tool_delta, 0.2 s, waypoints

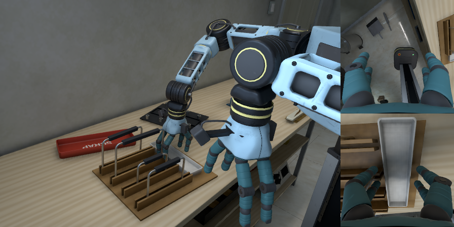R 52 543 860, 0 100 0, 77 0 64, 79, tips 19 -48 131, 19 47 131, -19 47 131, -19 -47 131. L 133 311 385, 0 100 0, -31 0 95, 112, tips 19 66 131, 19 -66 131, -19 -66 131, -19 66 131. Base. Camera 585, 3 42 91, 100 -8 0

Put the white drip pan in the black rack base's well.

R500500512500500500482t500509500i500490500m500490500r500510500 L500500500500500500500 B500500500
